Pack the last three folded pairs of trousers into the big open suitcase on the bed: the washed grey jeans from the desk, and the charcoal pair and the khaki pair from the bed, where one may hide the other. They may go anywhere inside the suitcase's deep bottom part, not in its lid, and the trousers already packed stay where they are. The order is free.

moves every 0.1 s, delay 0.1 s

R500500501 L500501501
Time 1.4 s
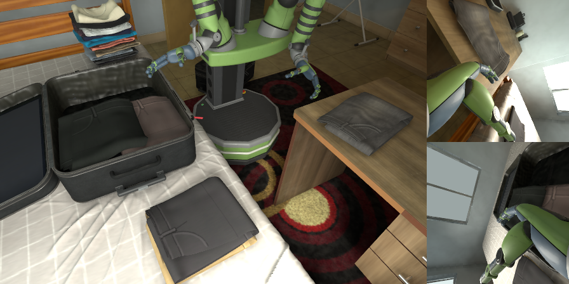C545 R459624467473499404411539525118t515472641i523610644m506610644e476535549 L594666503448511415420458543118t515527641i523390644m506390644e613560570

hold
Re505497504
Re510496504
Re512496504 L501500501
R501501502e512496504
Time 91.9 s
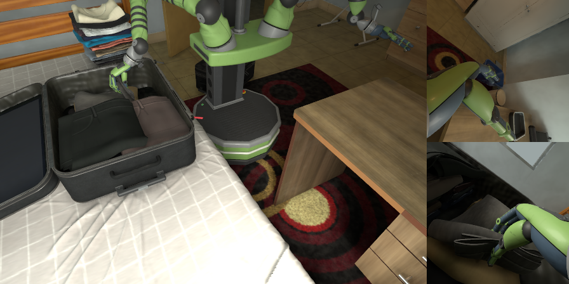C545 R382703548484598492412482455024t510502647i526540642m506541643e413604647 L719644556540511409419457460118t515527641i523390644m506390644e650543615

hold
R500501500t505519503i493490495m499495497
Rt505509502i497508501m500513502
Rt505495498i500535503m500530502
Rt504488496i503544501m500543501
Rt502486495i500539498m500532499
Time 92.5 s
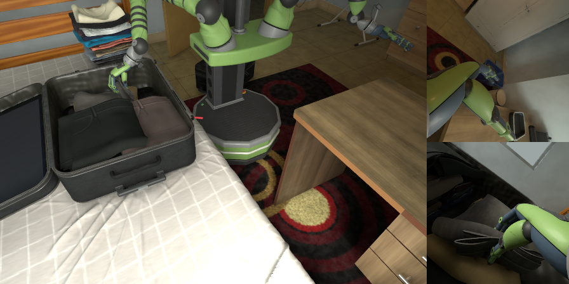C545 R382703548485599492412483455059t515498645i525572645m506571645e413604647 L719644556540511409419457460118t515527641i523390644m506390644e650543615

Rt501490496i498520498m500518499
Rt501494497i498506499m500508499
hold
R502498501
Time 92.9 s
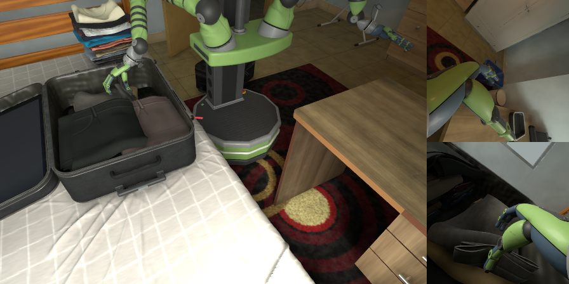C545 R382703548485599492412483455085t516490643i523592643m506590644e413604647 L719644556540511409419457460118t515527641i523390644m506390644e650543615

R506491504t499497499
R510483505e509480506
R510476505500500501500t499499499e512475508
R506469503499500502500t500502500e514469506
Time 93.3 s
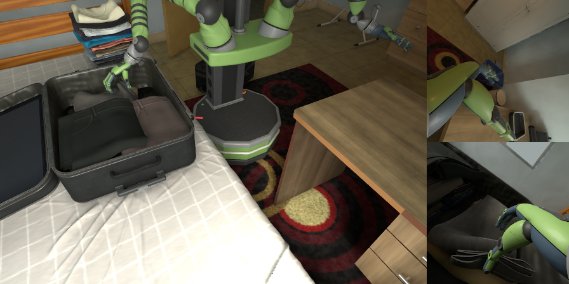C545 R384699549485599492412483455088t515488642i523591643m506591644e415599649 L719644556540511409419457459118t515527641i523390644m506390644e650543615

R498460499498500504500e516462503
R491450496498500505500t500501500e518457501
R485442493497500506500e522454500
R483437491496500507500e525452499
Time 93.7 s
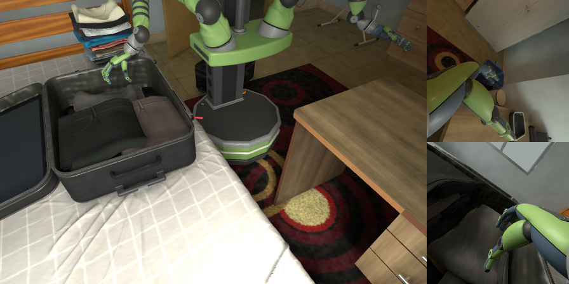C545 R383683549480597490413477456085t516491643i523591643m506591644e421585650 L719644556540511409419457459118t515527641i523390644m506390644e650542615

R482435491496500507500e528453499
R483436491496500507500e528458499
R484442492497500506500e526465499
R487452493497500505500
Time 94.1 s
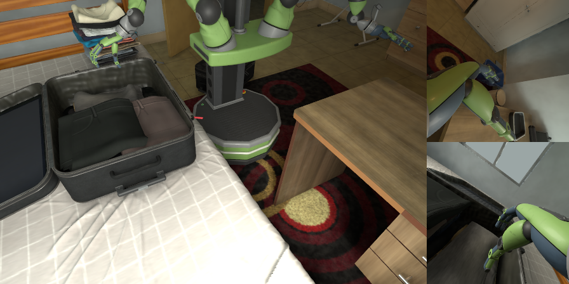C545 R376659545471595485416468457085t516492643i523591643m506591644e430571649 L719644556540511409419457459118t515527641i523390644m506390644e650543615

R490465495498500504500
R493477497498500503500
R497489498
hold
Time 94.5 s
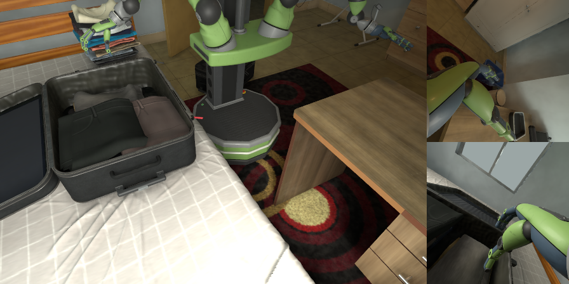C545 R372646543467593483417463458085t516492643i523591643m506591644e435565649 L719644556540511409419457459118t515527641i523390644m506390644e650543615

hold
hold
hold
hold
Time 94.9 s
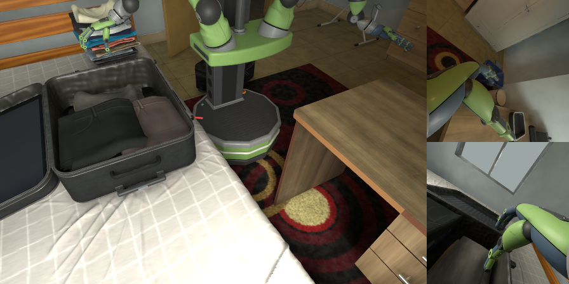C545 R372646543467593483417463458085t516492643i523591643m506591644e435565649 L719644556540511409419457460118t515527641i523390644m506390644e650543615

hold
R501502500
hold
hold
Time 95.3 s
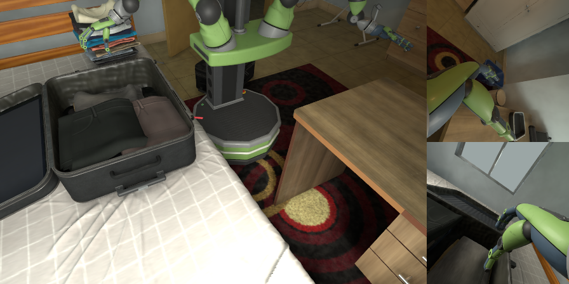C545 R372646543467593483417463458085t516492643i523591643m506591644e435565649 L719644556540511409419457460118t515527641i523390644m506390644e650543615

hold
hold
